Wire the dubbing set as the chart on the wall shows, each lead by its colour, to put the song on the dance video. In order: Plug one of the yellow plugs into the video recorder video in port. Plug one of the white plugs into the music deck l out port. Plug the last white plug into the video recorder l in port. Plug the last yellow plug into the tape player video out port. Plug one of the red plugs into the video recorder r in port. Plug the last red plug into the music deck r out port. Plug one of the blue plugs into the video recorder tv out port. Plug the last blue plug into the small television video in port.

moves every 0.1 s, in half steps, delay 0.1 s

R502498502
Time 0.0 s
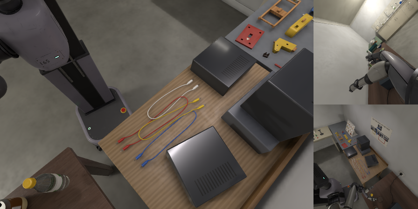C567 R397576247535483408408511463081t513490603i518589604m503590605r489590602e338553298

Rt506503501i500503499m500501500
Rt531522501i501508497m500508499r500503499
Rt549548489i503521488m500519496r499511496
Rt544570472i504527481m500530487r497524487
Rt512577460i504524481m500529483r496526483
Rt490556467i502514486m500516489r497519486
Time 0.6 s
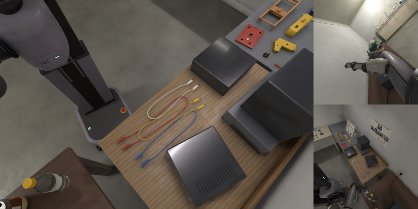C567 R397576247535483408408511463058t566542589i521612591m503613598r488606595e338553298

Ri501504496m501510492r499507493
Ri500497502m501503497
Rt495503500i499483510m500493505r500496504
Rt500499502i498464511m500470513r501481510
Rt503496503i498456502m500453508r502463510
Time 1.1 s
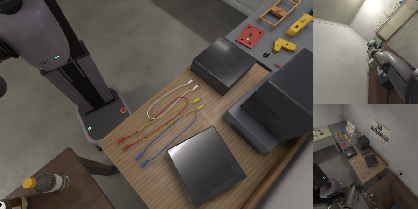C567 R397576247535483408408511463018t550585564i521609591m504622592r486617587e338553298

Rt504496503i498466495m500455499r503457503
Rt501498501r502468495
Rt502498501
Rt501499500m500496498r500494497
Rr500497498
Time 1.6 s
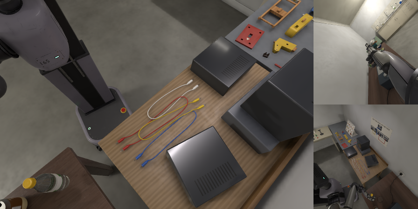C567 R397576247535483408408511463000t553581567i519568589m504572594r489568591e338553298

R507500495
R510500486
R522500467
R531498448
R531498448
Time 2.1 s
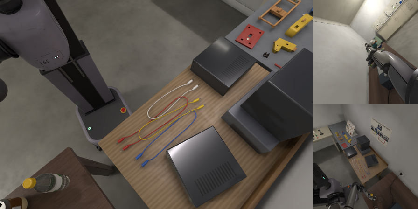C567 R399576243535483408408511463000t554580567i519568589m504571593r489566589e340553297

R522500465
hold
hold
hold
hold
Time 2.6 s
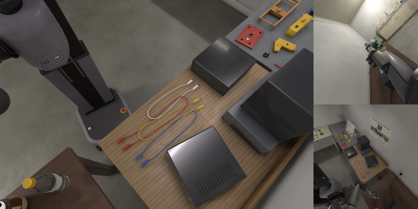C567 R402576238535483408408511463000t554580567i519568589m504571593r489566589e343553295

hold
hold
R504496503
hold
hold
R504498503
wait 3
B500505502
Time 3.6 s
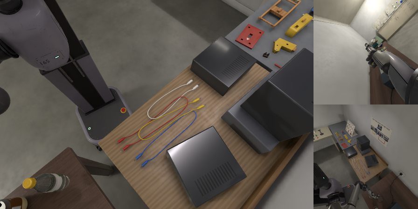C567 R402576238535483408408511463000t554580567i519568589m504571593r489566589e343553295

B500513504
B500521507
B500529510
B499537512
B499544514
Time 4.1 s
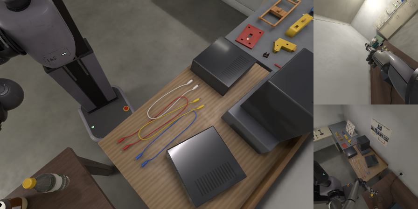C567 R417576245538483409409511460000t554580567i519568589m504571593r489566589e357553301

B499550517
B499556519
B498561520
B498565521
B498568522
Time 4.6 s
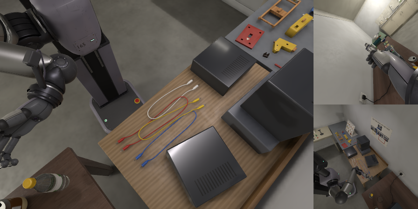C567 R448576262544483412412511454000t554580567i519568589m504571593r489566589e388553315

B498570523
B498571524
B498571524
B498570523
B498568523
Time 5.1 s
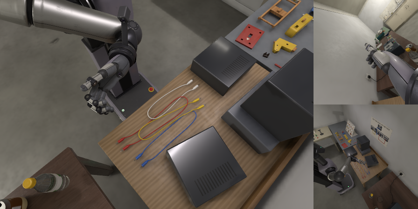C567 R489576289551483416416511447000t554580567i519568589m504571593r489566589e425553337

B499565522
B499561520
B499556518
B499551517
B499545515
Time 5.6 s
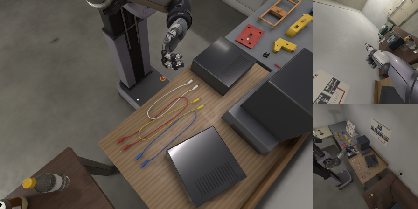C567 R524576315557483420420511441000t554580567i519568589m504571593r489566589e455553357

B499537513
B499530510
B500522507
B500514504
hold
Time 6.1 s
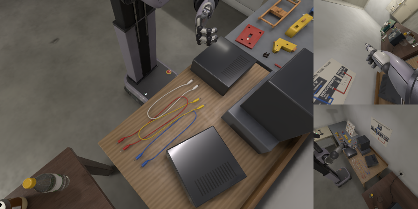C567 R541576330560483422423511437000t554580567i519568589m504571593r489566589e468553367

hold
hold
R506510499505492507500 B500500500
R518520501508486513500
R522528500511480518500
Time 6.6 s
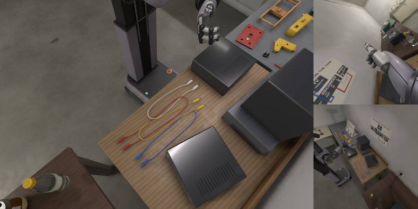C567 R541577329562485423424511436000t554580567i519568589m504571593r489566589e467554367

R523532496515478521500
R525538494518474523500
R532544493520470528500
R535548494521466530500
R538550492521466530500
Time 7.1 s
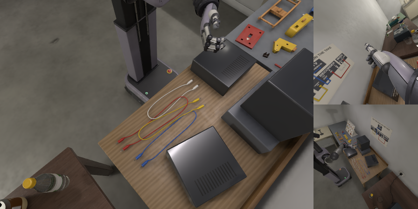C567 R548586328577506436436507424000t554580567i519568589m504571593r489566589e463556365

R538550492523464530500
R538550492521464532500
R538550492519464533500
R540550492517466535500
R540550490512466536500
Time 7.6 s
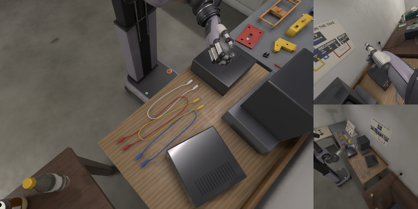C567 R555596327585530456453507412000t554580567i519568589m504571593r489566589e460559363

R540552490510466538500
R540552490510466538500
R542550491510466538500
R542550493508464538500
R542552493508464538500
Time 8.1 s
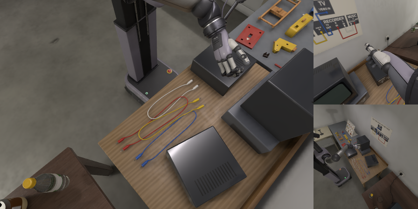C567 R563608325581554479473505404000t554580567i519568589m504571593r489566589e464559362

R540554501506464537500
R539554510506466537500
R536556528502466537500
R531556544498464536500
R529558557494462536500
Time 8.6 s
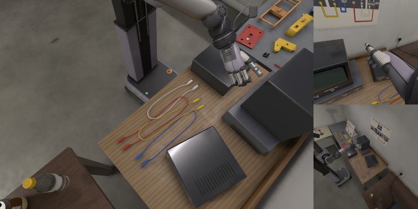C567 R570620327567574500495505400000t554580567i519568589m504571593r489566589e475558363

R528560563492462535500
R527562567492462535500
R527562569492462535500
R529562570492462535500
R529562572490464535500
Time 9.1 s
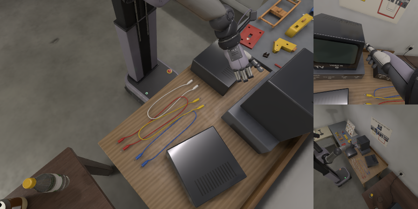C567 R575633340545589511521502402000t554580567i519568589m504571593r489566589e486557365

R529564572487464532500
R526564573483464532500
R526566573481462531500
R528564574481462531500
R531566570481462531500
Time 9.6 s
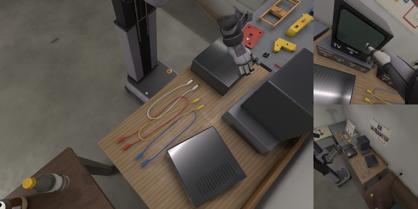C567 R580648355518598509547499412000t554580567i519568589m504571593r489566589e501559370

R536566567481464529500
R549566557484470524500
R564564541487478518500
R573560522492486511500
R576552508
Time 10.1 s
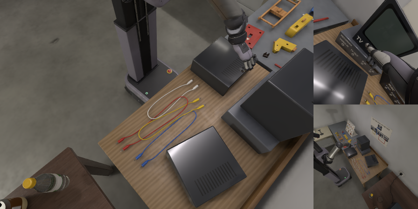C567 R589660364501600501563500422000t554580567i519568589m504571593r489566589e518567376

R565540499
R551528496
R531516497
R516508501
hold
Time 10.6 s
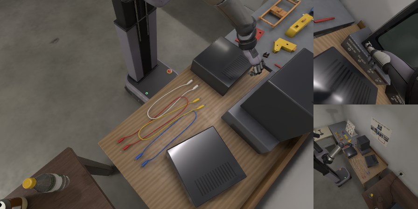C567 R600667364499600500565500424000t554580567i519568589m504571593r489566589e525577377

hold
hold
R495508503500498500500
R493516505500494500500
R491524507500492500500
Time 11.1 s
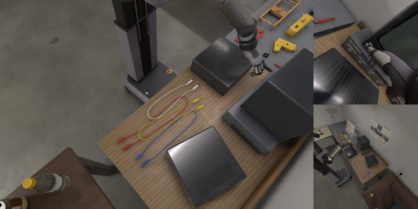C567 R600668364500600500565500424000t554580567i519568589m504571593r489566589e525577377

R491528505500492500500
R493538505500494500500
R493548505
R492548509
R486542514
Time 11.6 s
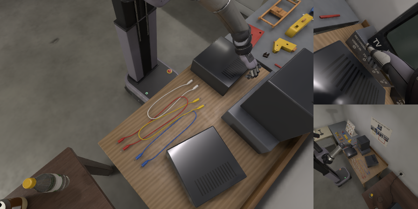C567 R598676365500600500568500427000t554580567i519568589m504571593r489566589e527581377

R478526525
R466514535
R461504542
R455502549i500498499
R446502558r500493499
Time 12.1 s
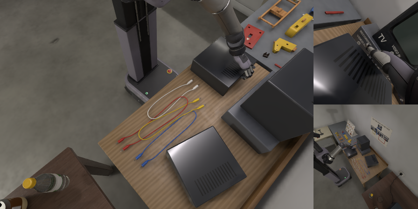C567 R594679369500600499568499427000t554580567i519575589m504575594r489575590e527579378

R441504565502500500500i500491498m500494499
R443504566m501491499r500486498
R452504559i500485498m501490498r500484498
R462504548i500484497m500489498r501482497
R469504540m500489498r501482496
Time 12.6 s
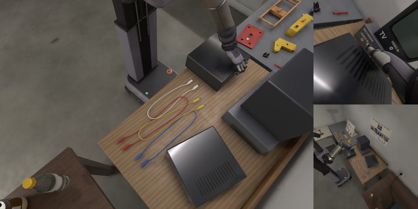C567 R587679376501600499568499427000t554580567i520573589m504574593r489573590e526576379

Ri499485496m500490498r501483495
R482502525i499486496r500484495
hold
Rr500487496
Rm500498500
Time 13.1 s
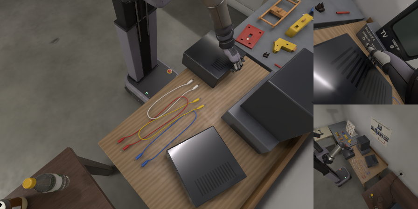C567 R586680378500600500568500427000t554580567i519565587m504566592r488565588e526576379

Ri500492498m500499500
Ri500493498m500501500r501490497
Ri500494498m500502500
Ri500495499m500504501r501491497
R489498516i500496499m500504501r501492498
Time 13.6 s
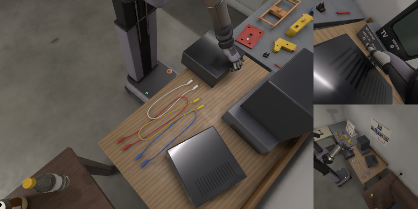C567 R585680378500600500568500427000t554580567i519564587m504567592r489564588e526576379

R485500520i500497499
R484500524r501493498
R484500524i499497499
R484500522
hold
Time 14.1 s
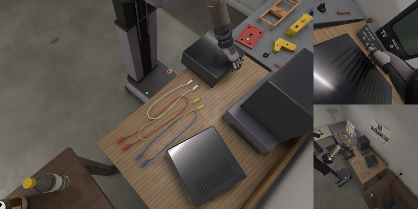C567 R584679379500600500568500427000t554580567i519568588m504570593r489567589e526575380

hold
hold
R499500504r501488497
R510496491r501488496
R512476488e491494492
R508448491
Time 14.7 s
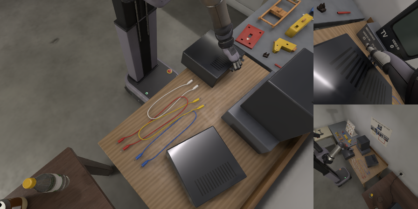C567 R585679378500600500569501427000t554580567i519564587m504570593r490562588e525575379

R494418487
R483404483i501503501r500497498
R483424483i501505501r499504502
Rr499508503
Rr499508503
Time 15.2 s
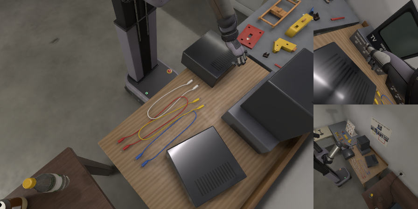C567 R583665375500600500568500427000t554580567i520566588m504570593r489561587e518565378

R498494500
hold
hold
Rt502498501i500501502
Rt509483511i498505510m500492497r500497499
Rt506457527i496513516m500478488r501485495
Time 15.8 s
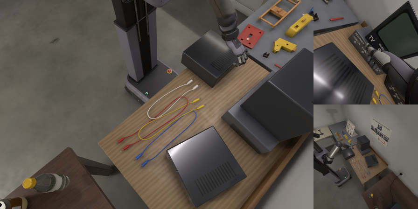C567 R583664375500600500568500427000t557577569i519569591m504569593r489565589e517565378

Rt484433536i495516514m501470477r502473481
Rt453426527i495513507m501476476r502474474
Rt453446513r502484475
Rt470469500i498504499r501493484
Rt490487497m500498495
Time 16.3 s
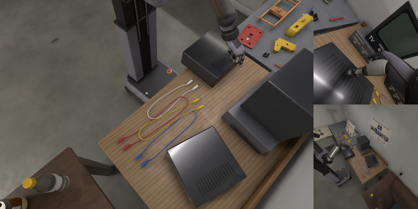C567 R583664375500600500568500427052t521498606i513587605m505539567r491536561e517565378

Rt495494498m500498496r500499496
Rr500499498
hold
R493500491500498498500t499505501i500495501
R478502472503498496500t499506501
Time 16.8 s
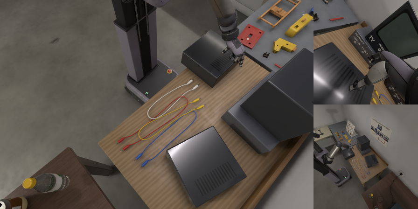C567 R583664375500600500568500427061t513489603i513589604m505536563r491534556e517565378

R465502454505498495500t499509499i499492499
R456504444507498493500t499507497i499493496
R447504430508496491500t500510492i500487487
R433506412510494489500t500512488i501488488
R420510396512494488500t500512490i501490491
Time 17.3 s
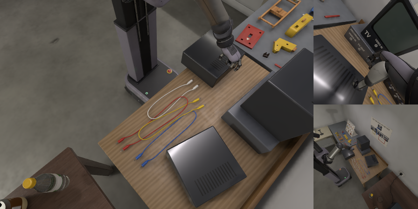C567 R576665365505600504570499428039t513503599i512572597m505536563r491533556e507565368

R413518386515494484500t500511493i501490497
R409528386519494481500t501509497i501490499e359558410
R411540386524494478500i501495500e350580415
R411550388527494474500i501495500e352596429
R413558388529494470500t500501500
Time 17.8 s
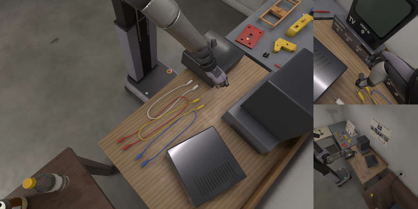C567 R560670342517597517573499432018t514517590i514560592m505536563r491533556e480576351

R416558395529494472500
R424552406526496476500t500503500i500499500
R437542425519496481500t500502500i500499500
R453532444515498484500t500503499i500496499m500500499r500500499
R470520463510498489500t501502500i499500500m500501500r500501500
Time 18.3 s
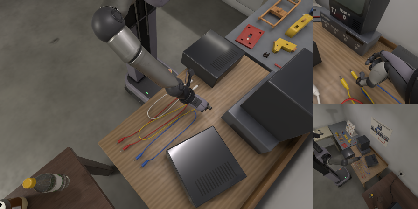C567 R545680324532588535575499434014t514520591i515557592m505536562r491533556e463593346

R483510481i500501500
R493504493m500500501
hold
Rr500499500
hold
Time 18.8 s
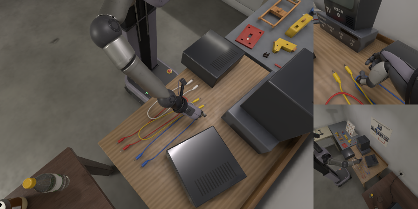C567 R542682320535586538576498435012t515522591i515557592m505536563r491534556e462595346

R503502505i500501500
R517520519500502500500
R533538536500504500500t499499500
R538548543
R534548538500504500500
R526540529
